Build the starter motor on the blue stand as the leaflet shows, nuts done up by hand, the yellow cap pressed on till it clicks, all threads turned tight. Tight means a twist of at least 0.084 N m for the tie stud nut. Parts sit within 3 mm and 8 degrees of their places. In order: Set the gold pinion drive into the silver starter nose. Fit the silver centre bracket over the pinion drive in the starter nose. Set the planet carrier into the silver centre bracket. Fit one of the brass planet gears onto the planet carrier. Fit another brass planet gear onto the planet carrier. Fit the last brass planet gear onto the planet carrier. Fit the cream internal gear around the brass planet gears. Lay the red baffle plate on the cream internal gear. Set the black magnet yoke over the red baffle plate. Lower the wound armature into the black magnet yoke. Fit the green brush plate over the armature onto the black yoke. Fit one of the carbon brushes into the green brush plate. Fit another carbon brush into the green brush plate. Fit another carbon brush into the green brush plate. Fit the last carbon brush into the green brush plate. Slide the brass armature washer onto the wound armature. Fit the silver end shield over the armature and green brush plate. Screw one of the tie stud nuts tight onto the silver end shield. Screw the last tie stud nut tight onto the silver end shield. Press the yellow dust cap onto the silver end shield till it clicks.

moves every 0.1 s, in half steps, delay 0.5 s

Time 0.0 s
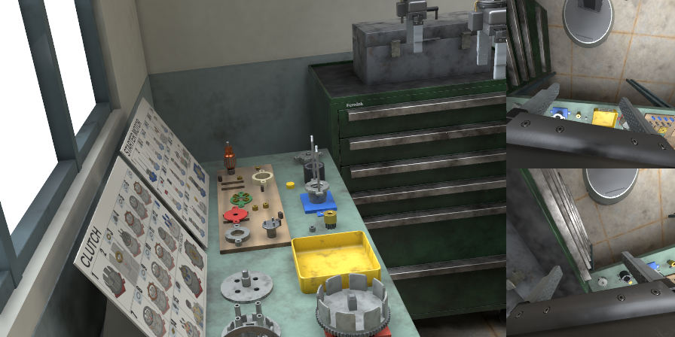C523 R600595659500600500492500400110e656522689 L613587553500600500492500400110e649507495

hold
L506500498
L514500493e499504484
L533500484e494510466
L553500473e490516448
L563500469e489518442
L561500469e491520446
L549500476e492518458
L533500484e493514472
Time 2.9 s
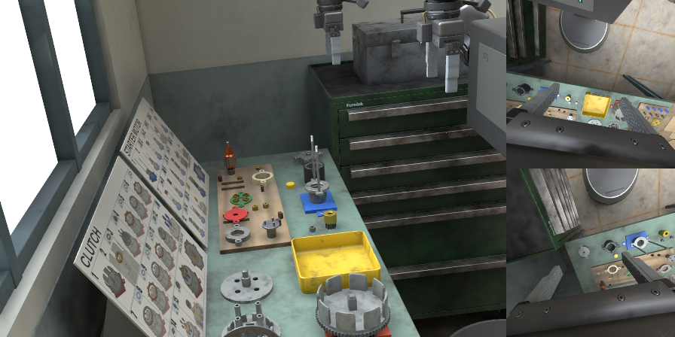C523 R536596648500600500503500400110e589522684 L577588538500600500503500400110e602513475

hold
hold
hold
hold
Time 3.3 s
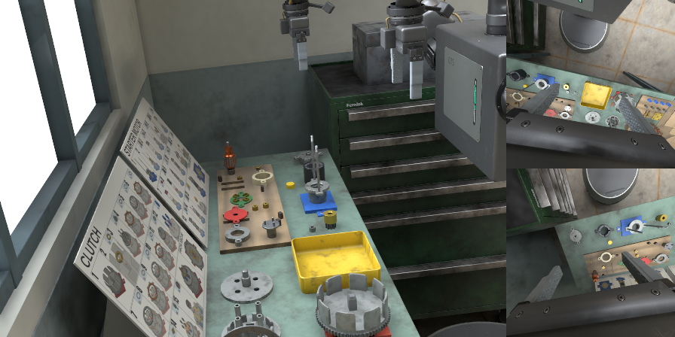C523 R519596644500600500506500400110e571522682 L563588535500600500506500400110e590513473

hold
hold
hold
hold
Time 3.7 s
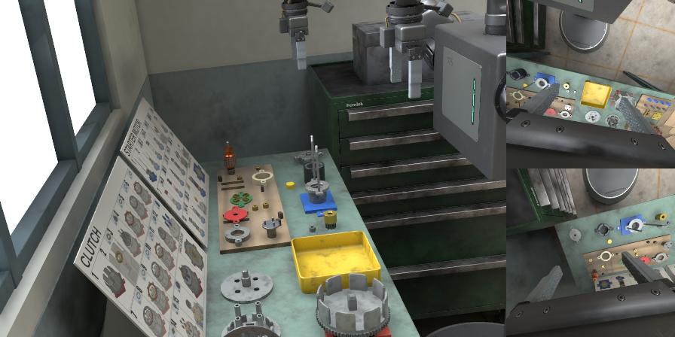C523 R520595644500600500506500400110e571522682 L565587535500600500506500400110e590513473

hold
hold
R502502490500492498460 L499500488500494500500
R505506478500480496460 L499500472500488500500e497514474
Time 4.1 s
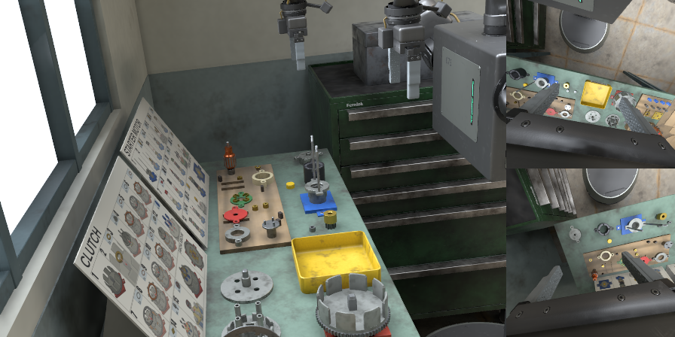C523 R519595644500600500506500400110e571522682 L564587535500600500506500400110e590513473

R508510454502460494460 L495500444500478500500e498524452
R507516434502442492460 L492500420500468500500
R508522418504430490460 L489500400500458500500
R512526413506424490468 L491500394500456500500
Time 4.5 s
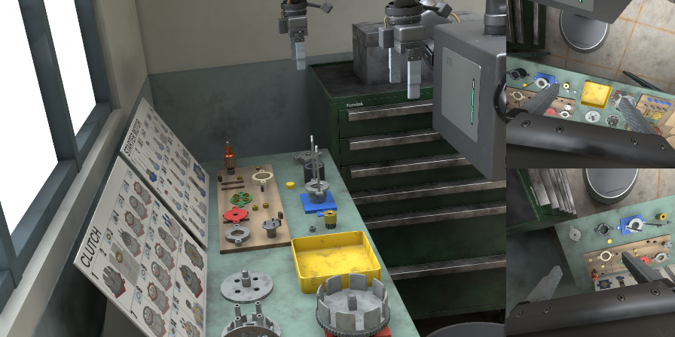C523 R519595644500600500507500400110e571522681 L564587535500600500507500400110e590513472

R512528415508420490500e470486413 L491500404500460500500e545520446
R512530417508420490500e473488405 L494500418498464500500e542514460
R510532417510420492500e468498409 L495500442498474500500e529508475
R508532420510422494500e464510414 L496500464498484500500
